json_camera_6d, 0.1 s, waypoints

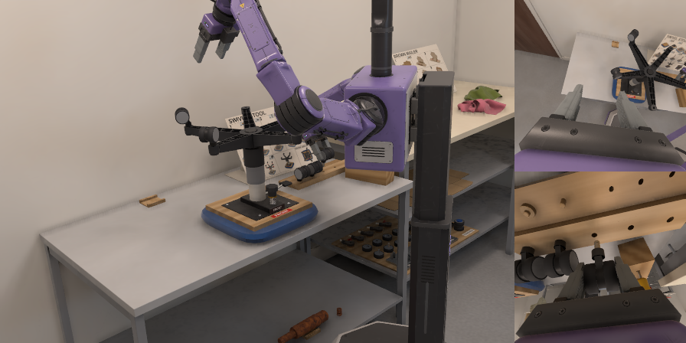R 287 -66 2483, 42 90 -13, 77 -27 59, 51. L -125 -308 1546, -35 60 72, 76 -26 59, 62. Base. Camera 1600, -6 -94 -34
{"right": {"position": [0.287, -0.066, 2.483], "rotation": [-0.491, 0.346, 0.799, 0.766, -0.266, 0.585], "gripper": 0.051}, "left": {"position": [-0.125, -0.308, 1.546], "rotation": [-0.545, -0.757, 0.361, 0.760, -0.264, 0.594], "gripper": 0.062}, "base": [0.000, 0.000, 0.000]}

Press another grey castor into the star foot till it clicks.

{"right": {"position": [0.228, -0.210, 2.451], "rotation": [-0.301, 0.251, 0.920, 0.914, -0.198, 0.353], "gripper": 0.041}, "left": {"position": [-0.125, -0.308, 1.546], "rotation": [-0.546, -0.755, 0.364, 0.761, -0.264, 0.593], "gripper": 0.062}, "base": [0.000, 0.000, 0.000]}
